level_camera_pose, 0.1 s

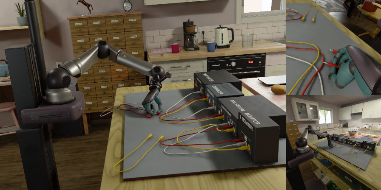R 29 540 1471, 27 91 -33, -77 0 -64, 0, tips 18 36 105, 20 57 107, 6 44 69, -10 40 61, -21 40 55. Base. Camera 547, -2 28 96, 100 8 0
R507635618527591467423500436000t500500500i500500500m500500500r500500500l500500500 B500500500

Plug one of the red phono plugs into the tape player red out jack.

R507633618527591467423500436000t501513494i502487492m500500497r500500498l500501498
